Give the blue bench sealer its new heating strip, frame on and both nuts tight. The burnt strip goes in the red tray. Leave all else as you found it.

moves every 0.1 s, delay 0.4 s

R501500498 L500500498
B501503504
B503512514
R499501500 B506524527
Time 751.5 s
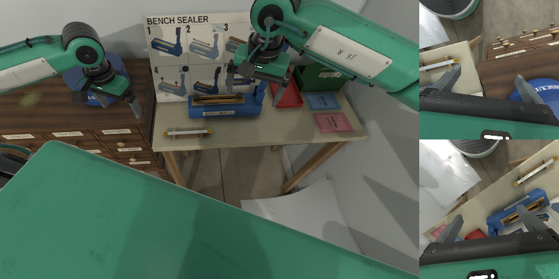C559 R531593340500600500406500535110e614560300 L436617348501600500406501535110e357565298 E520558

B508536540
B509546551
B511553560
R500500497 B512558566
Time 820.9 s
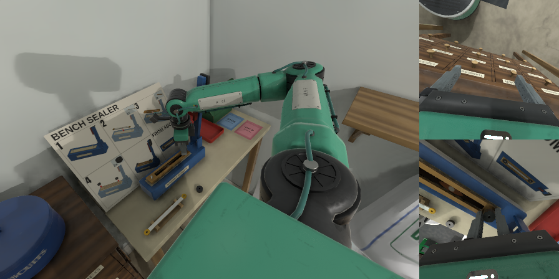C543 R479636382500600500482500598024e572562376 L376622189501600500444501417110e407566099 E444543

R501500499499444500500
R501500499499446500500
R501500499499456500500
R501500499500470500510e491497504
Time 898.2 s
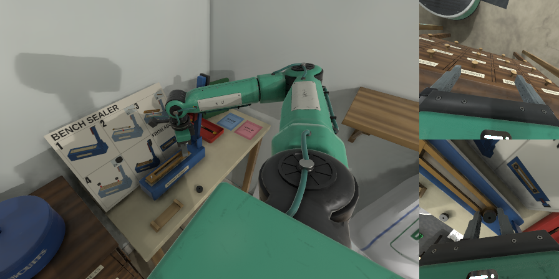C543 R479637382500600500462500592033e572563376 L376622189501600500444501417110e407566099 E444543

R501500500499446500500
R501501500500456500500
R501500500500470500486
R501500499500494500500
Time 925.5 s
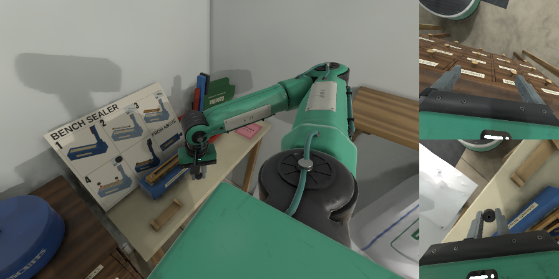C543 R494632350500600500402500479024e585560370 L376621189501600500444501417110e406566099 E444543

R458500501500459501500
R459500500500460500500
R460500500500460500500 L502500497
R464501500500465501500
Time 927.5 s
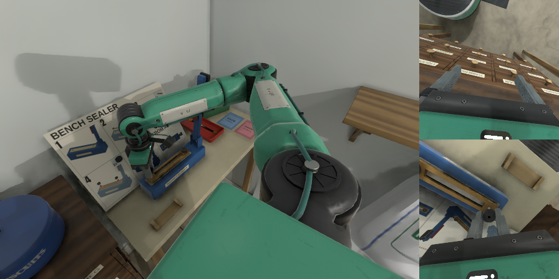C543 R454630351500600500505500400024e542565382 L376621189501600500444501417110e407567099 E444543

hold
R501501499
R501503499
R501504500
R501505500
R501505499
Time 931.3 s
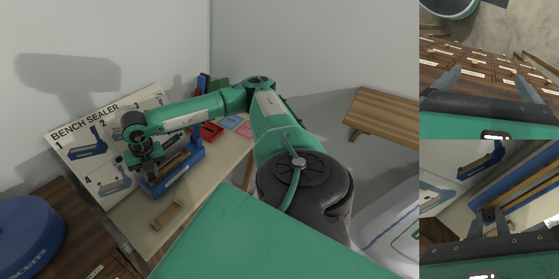C543 R454636351500600500593500537024e544574380 L376622189501600500444501417110e407567099 E444543

R501500500500449500500
R501500500500445500500
R501500500500444500500
R501500499500444500500
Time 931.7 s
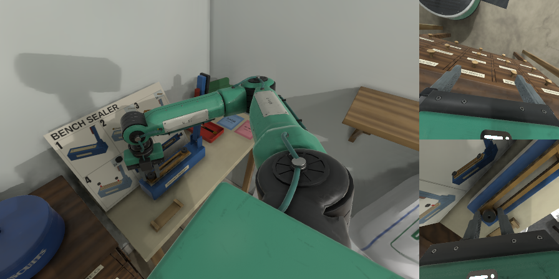C543 R454636351500600500592500539033e544574380 L376621189501600500444501417110e407567099 E444543

R501501499500444500500e493496501
R501501500499444500500
R501500500499445500500
R501500499499445500500
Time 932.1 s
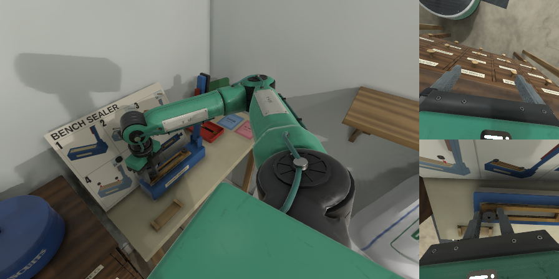C543 R454636351500600500534500594033e543573381 L376621189501600500444501417110e407567099 E444543

R501500499500444501500
R501500500500444501500
R501500500500444500500e493496501
R501500500500444499500
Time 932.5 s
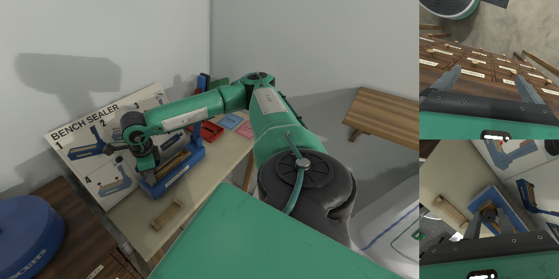C543 R454636351500600500453500588033e543571381 L376622189501600500444501417110e407567099 E444543

R501500500499444500500
R501500499499445500500
R501500499500444500500
R501500499500444500500e494497501
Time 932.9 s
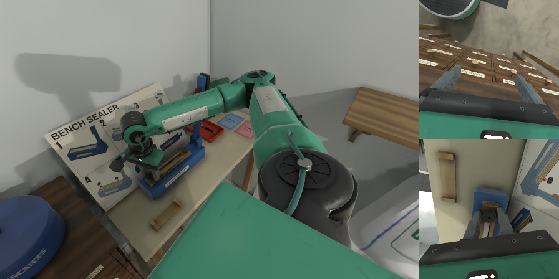C543 R454636351500600501403500524033e543570381 L376621189501600500444501417110e407567099 E444543

R501501500499444500500
R501501500499444500500
R501500500500446500500
R501500500500456500500
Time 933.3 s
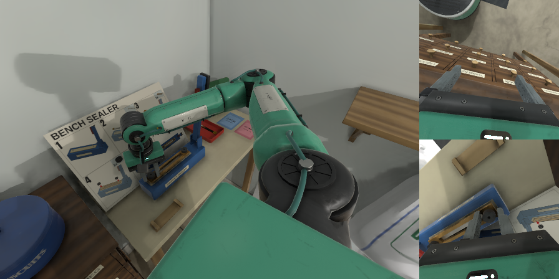C543 R454636351500600500417500444033e542569381 L376621189501600500444501417110e407567099 E444543

R501500499500470500486e494497501
R501500499500495500500
R501500499500518500500
R501500499501538500500
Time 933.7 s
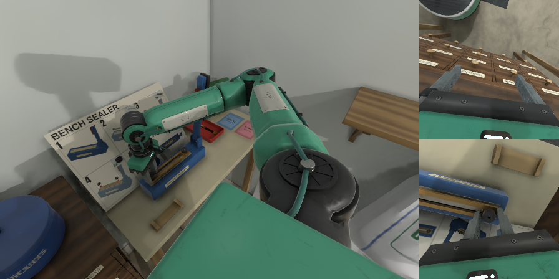C543 R454636351500600500484500401033e542568381 L376622189501600500444501417110e407567099 E444543

R501500499501551500494
R501500499500555500500
R501500499500555500500e494502500
R501500499501556500500
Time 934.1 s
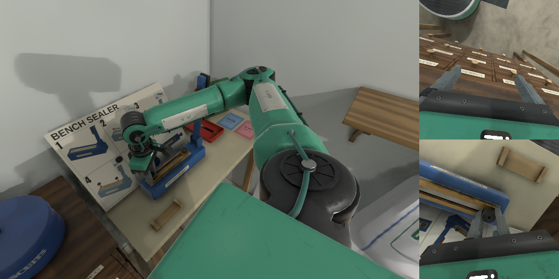C543 R454636351500600500480500402024e542567381 L376622189501600500444501417110e407567099 E444543

R501500499501556500500
R501500499501556500500
R501500499500556500500
R501500499500556500500e495503500
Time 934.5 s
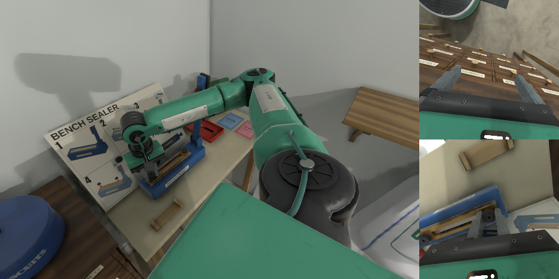C543 R454636351500600500421500439024e542569381 L376622189501600500444501417110e407567099 E444543

R501500499501556500500
R501500499501555500500
R501500499500555500500
R501500499500556500500
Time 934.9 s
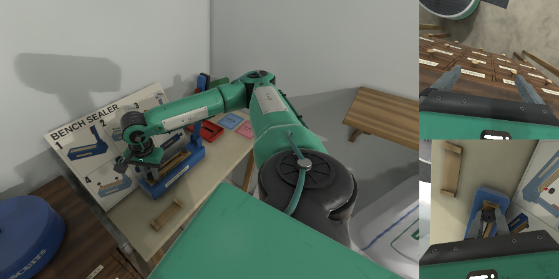C543 R454636351500600500402500518024e543570381 L376621189501600500444501417110e407567099 E444543

R501500499501557500500e494503500 L502500496
R501500499501557500500
R501500499501556500500
R501499499501555500500
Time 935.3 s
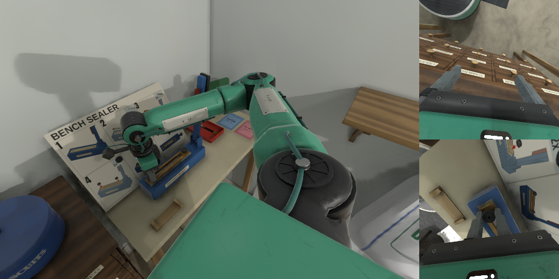C543 R454636351500600500456500590024e543572381 L376622189501600500444501417110e407567099 E444543

R501499499501556500500e494504500
R501499499501556500500
R501499499501555500500
R501499499501544500500
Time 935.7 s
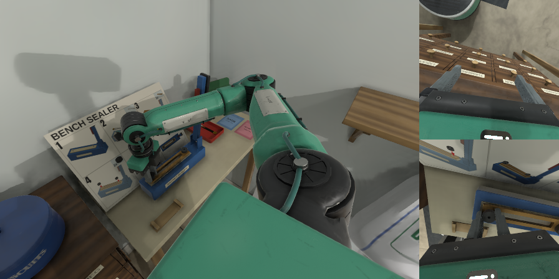C543 R454636351500600500538500593024e543573380 L376622189501600500444501417110e407566099 E444543

R501499499500532500500
R501499499500517500500
R501499499500506500500
hold
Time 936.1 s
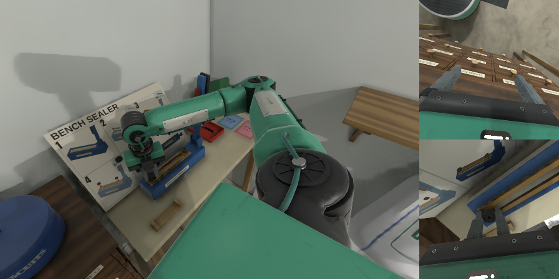C543 R454636351500600500593500536024e544574380 L376621189501600500444501417110e407566099 E444543

hold
R501499499500488500510e494497501
R501499499500475500500
R501499499500461500500
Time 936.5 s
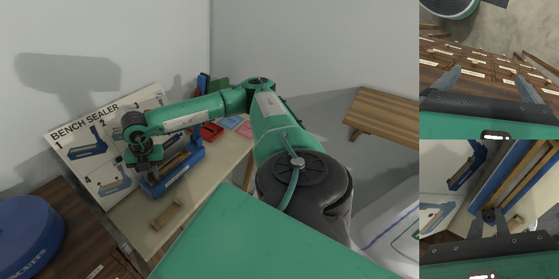C543 R454636351500600500599500515024e544575380 L376621189501600500444501417110e407566099 E444543

R501501500500450500500
R501501500500445500500
R501500500500444500500
R501500500500444500500e493496501
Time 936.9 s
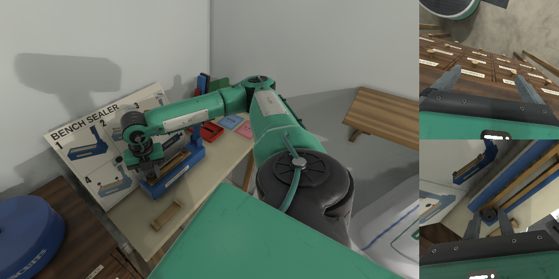C543 R454636351500600500592500539034e544574380 L376621189501600500444501417110e407566099 E444543

R501500500500444500500
R501500500499444500500
R501501499499444500500
R501501500500444500500
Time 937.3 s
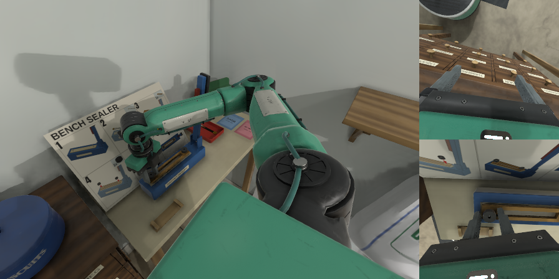C543 R454636351500600500534500594034e543573380 L376621189501600500444501417110e407566099 E444543

R501500499500444500500e493496501
R501500499500444500500
R501500500500445500500
R501500500499445500500
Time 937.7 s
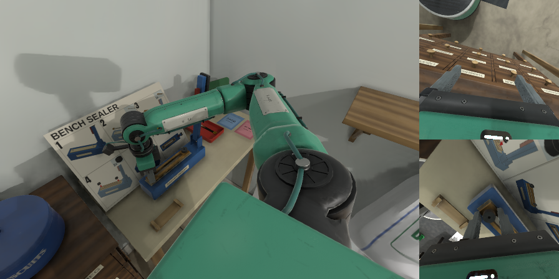C543 R454636351500600500453500588034e543572381 L376621189501600500444501417110e407566099 E444543

R501500500499444500500
R502500499500444500500e494496501
R502500499500444500500
R501500500500444500500
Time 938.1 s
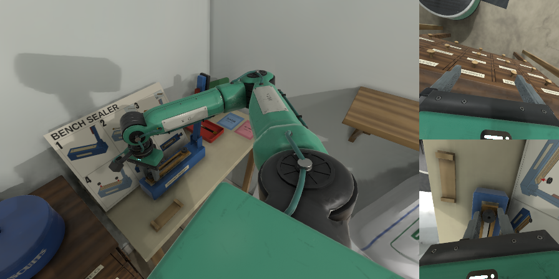C543 R454636351500600500403500524034e543570381 L376621189501600500444501417110e407566099 E444543

R501501500499444500500
R501500500499444500500
R501500500500446500500
R501500499500456500500e493496501
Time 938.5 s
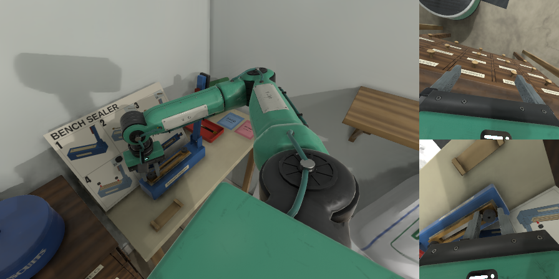C543 R454636351500600500417500444034e543568381 L376621189501600500444501417110e407566099 E444543

R500500499500471500485
R501500500500494500500
R501500499500518500500
R501500499501538500500
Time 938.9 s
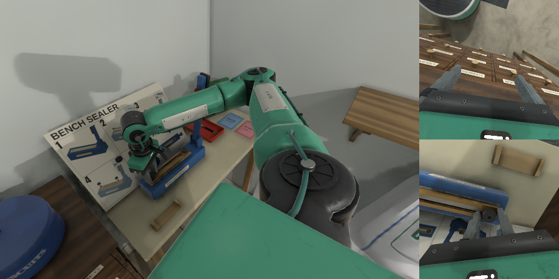C543 R454636351500600500483500401034e543568381 L376621189501600500444501417110e407566099 E444543

R501500499501550500494
R501500499500555500500
R501500499500556500500e495503500
R501500499501556500500
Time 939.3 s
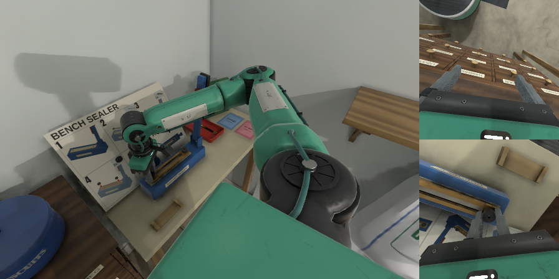C543 R454636351500600500480500402024e542567381 L376621189501600500444501417110e407566099 E444543

R501500499501556500500
R501500499500556500500
R501500499500556500500
R501500499500556500500e494502500
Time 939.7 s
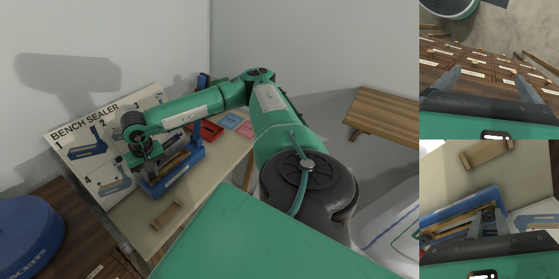C543 R454636351500600500415500447024e543568381 L376621189501600500444501417110e407566099 E444543

R501500499501556500500
R501500499501556500500
R501500499500556500500
R501500499500556500500
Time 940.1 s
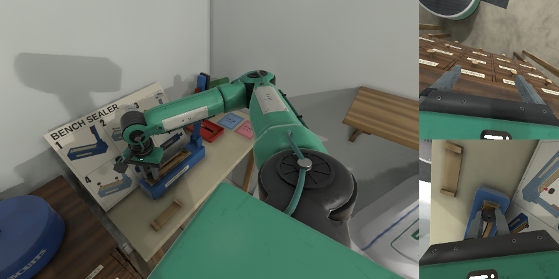C543 R454636351500600500404500528024e543570381 L376621189501600500444501417110e407566099 E444543

R501500499501556500500e494503500
R501500499501556500500
R501500499501556500500
R501500499501556500500
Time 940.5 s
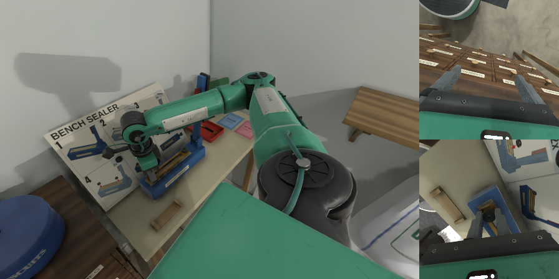C543 R454636351500600500456500590024e543571381 L376621189501600500444501417110e407566099 E444543

R501500500501556500500
R501500500501556500500e495503500
R501500500501554500500
R501500500501545500500
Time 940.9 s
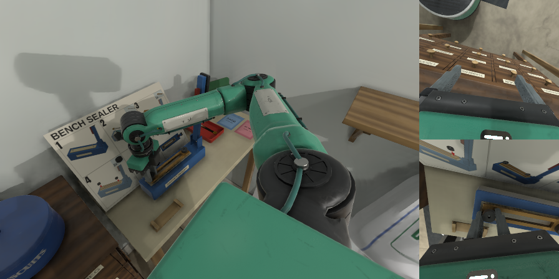C543 R454636351500600500538500592024e543572381 L376621189501600500444501417110e407566099 E444543

R501500499501530500510
R501500499500505500509
R501500499500482499500
R501500499500462500500
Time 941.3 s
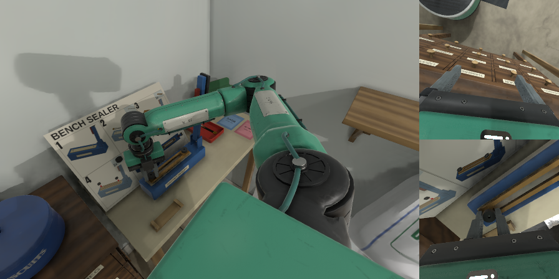C543 R454636351500600500593501536024e544574380 L376621189501600500444501417110e407566099 E444543

R501500499500450500500e493496501
R501500500500445500500
R501500500500444500500
R501500500499445500500
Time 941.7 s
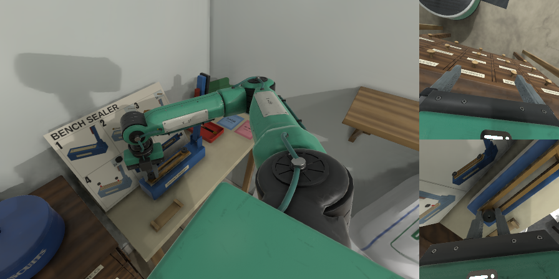C543 R454636351500600500592500540024e543575380 L376621189501600500444501417110e407566099 E444543

R501500500499444500500
R501500500500444500500e494497501
R501500499500444500500
R501500499500444500500
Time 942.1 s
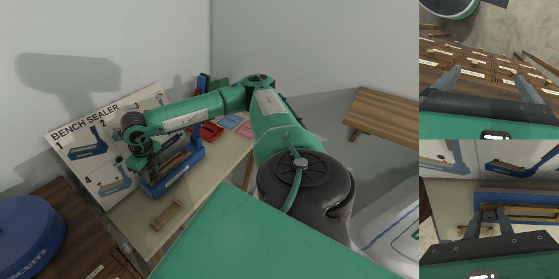C543 R454636351500600500534500594033e543573381 L376622189501600500444501417110e407566099 E444543

R501501499499445500500
R501500500499444500500
R501500500499444500500e493496501
R501500500500445500500
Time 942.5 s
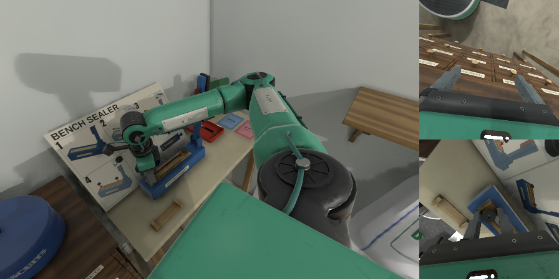C543 R454636351500600500452500588033e543571381 L376622189501600500444501417110e407566099 E444543

R501500500500444500500
R501500499499444500500
R501500499499444500500
R501500500500444500500e494496501
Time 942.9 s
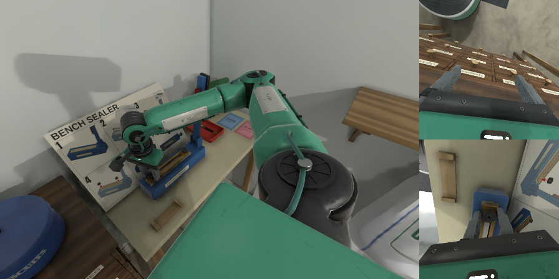C543 R454636351500600500403500524033e543570381 L376621189501600500444501417110e407566099 E444543

R501500500500444500500
R501500499499444500500
R501501499499447500500
R501501500500456500500
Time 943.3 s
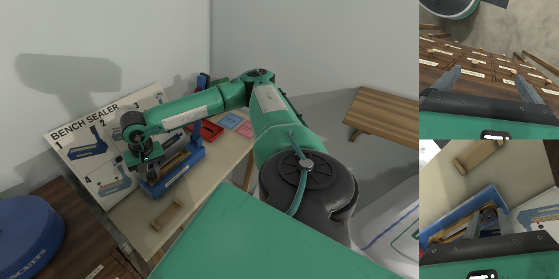C543 R454636351500600500417500444033e542569381 L376621189501600500444501417110e407566099 E444543

R501500500500468500500
R501500500500483500500
hold
hold
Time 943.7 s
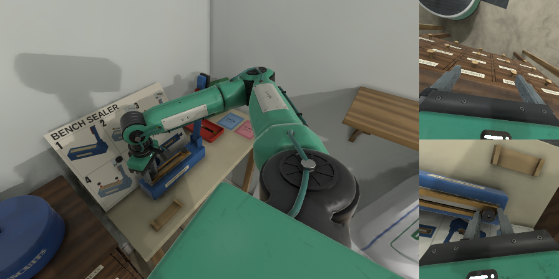C543 R454636351500600500483500401033e542568381 L376621189501600500444501417110e407566099 E444543

hold
R501500499
R501500499500506500486
R501500499500517500500e493500500
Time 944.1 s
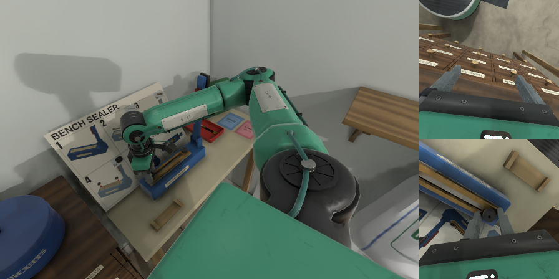C543 R454636351500600500505500400033e542568381 L376621189501600500444501417110e407566099 E444543

R501500500500531500500
R501500499501545500500
R501500499501553500494
R501500499500556500500e495504500
R501500499501556500500
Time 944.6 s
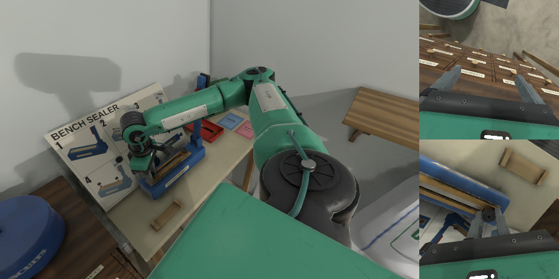C543 R454636351500600500487500401024e542568381 L376622189501600500444501417110e407566099 E444543

R501500499501556500500
R501500499501556500500e494503500
R501500499500556500500
R501500499500556500500
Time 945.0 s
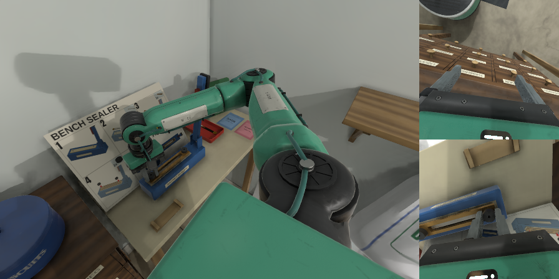C543 R454636351500600500421500439024e542568381 L376621189501600500444501417110e407566099 E444543

R501500499501556500500
R501500499501556500500
R501500499501556500500e494503500
R501500499501555501500
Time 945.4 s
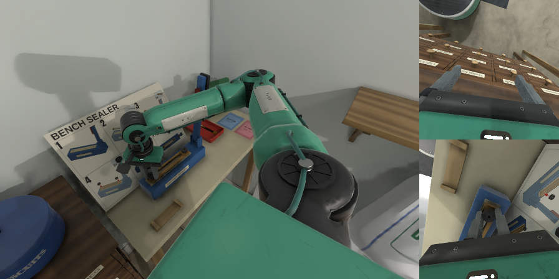C543 R454636351500600500402500518024e543569381 L376621189501600500444501417110e407566099 E444543

R500500499501556501500
R500500499501556500500
R500500499501555500500e494503500
R500500499501556500500
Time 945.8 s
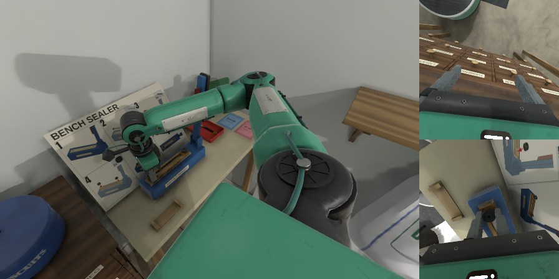C543 R454636351500600500448500585024e543571381 L376621189501600500444501417110e407566099 E444543

R500500500501556500500
R501500500501556500500
R501500500501556500500
R501500500501550500500e494503500
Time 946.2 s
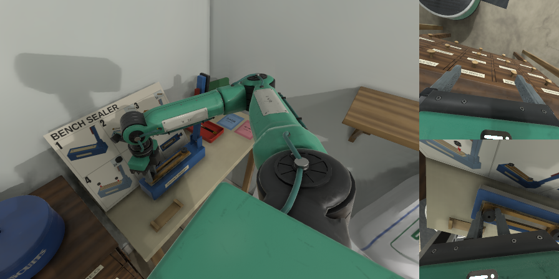C543 R454636351500600500528500596024e543573381 L376622189501600500444501417110e407566099 E444543

R501500500501538500500
R501500500501518500510
R501500500501494500509
R501500499500471500500
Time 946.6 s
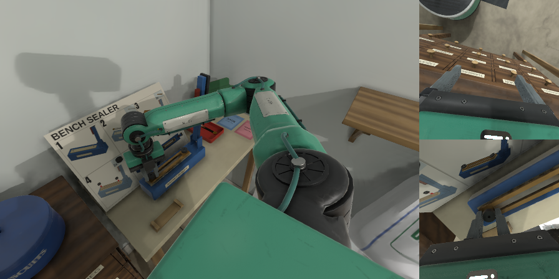C543 R454636351500600499590500544024e544575380 L376622189501600500444501417110e407566099 E444543

R501500499500455500500
R501500500500447500500
R501500500500444500500e493495501
R501500499499444500500
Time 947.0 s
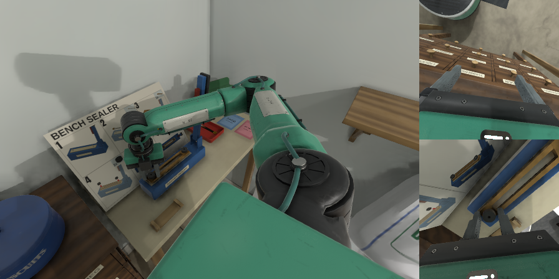C543 R454636351500600500596500527034e544574380 L376621189501600500444501417110e407566099 E444543

R501500499499444500500
R501501500500444500500
R501501500500445500500
R501500499500444500500
